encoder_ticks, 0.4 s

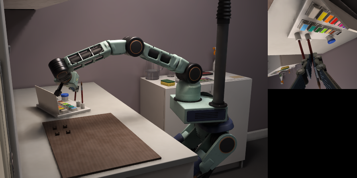R joints -17 60 1 48 -51 104 -51, 622 -30 132, -17 -84 -52, 96 -26 10, 7. Torso joints 227. Base. Camera 534 1446 482, -14 -96 -24, -99 15 -1
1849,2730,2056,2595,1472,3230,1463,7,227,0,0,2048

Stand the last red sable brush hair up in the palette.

1872,2745,2032,2629,1437,3224,1397,0,227,0,0,2048
